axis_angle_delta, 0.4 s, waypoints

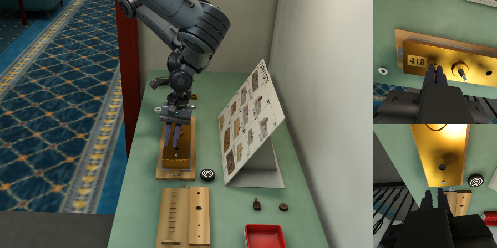R 232 -81 113, -14 -25 -96, 99 1 -15, 16. L 249 115 93, -1 0 -100, 0 -100 0, 8. Base. Camera 288 -1109 849, -1 84 -54, 100 2 2

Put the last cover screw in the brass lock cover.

right position: 0.8 -0.1 -1.0; rotation: 0.16 -0.03 0.99 33.9
left position: 0.0 -0.1 0.0; rotation: -0.83 -0.55 -0.04 0.4; gripper: 0.0
base: 0.1 0.0 0.0
